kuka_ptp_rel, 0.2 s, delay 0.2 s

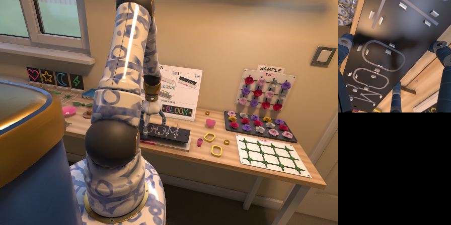R joints -9 36 -5 111 5 34 1, 495 40 50, 0 0 -100, 100 -1 0, 118, tips 0 -76 146, 52 35 148, -51 35 148. Torso joints 517. Base. Camera -232 -161 550, 87 14 -48, 20 -98 8

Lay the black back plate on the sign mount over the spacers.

PTP_REL {A1 0.05, A2 0.55, A3 0.08, A4 0.00, A5 0.06, A6 -0.55, A7 -0.04}
GRIP(102.1)
